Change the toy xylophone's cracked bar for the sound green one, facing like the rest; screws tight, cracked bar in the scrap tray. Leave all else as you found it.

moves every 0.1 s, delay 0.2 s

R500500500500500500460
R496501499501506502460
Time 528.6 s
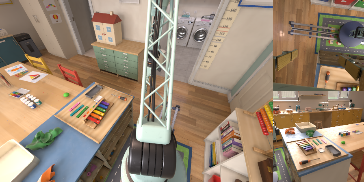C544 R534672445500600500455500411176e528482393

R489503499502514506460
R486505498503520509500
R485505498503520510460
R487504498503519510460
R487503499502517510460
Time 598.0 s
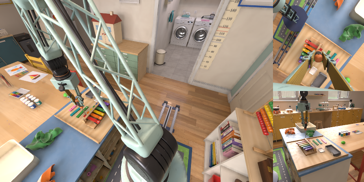C544 R395655382500600501400500509032e442469343

R495505490499526501500
R498506496499518501500
R500505500499510501500
R500502500500505500500
hold
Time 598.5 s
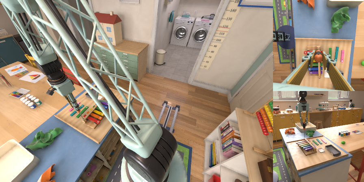C544 R392658375500600500420500560032e438471341

hold
hold
hold
hold
R498502502
R497504503
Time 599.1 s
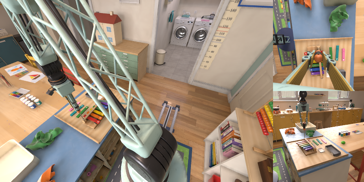C544 R392658375500600500421500562032e438471341

hold
R500502500
R501503500
R500506500500497501500
R500504500500483500500
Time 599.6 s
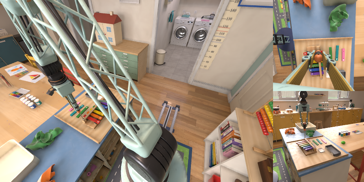C544 R391660376500600500421500562032e437472342

R501503499500468500500
R501503499501460500500
R502503499500459501500
R501503500500459500500
R500503500500459500500
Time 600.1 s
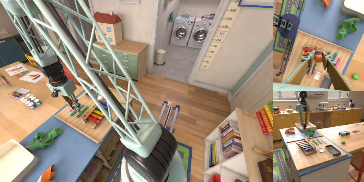C544 R391660376500600500402500518032e436472342

R501503500501459500500
R501503500501459500500
R501503500500459500500
R501503501500459499500
R501503501500459499500
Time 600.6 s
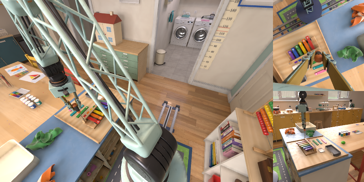C544 R392660376499600500422500437032e437472342

R501503501500459500500
R501503501500459499500
R501503501501459499500
R501502501501459500500
R501502501501459500500
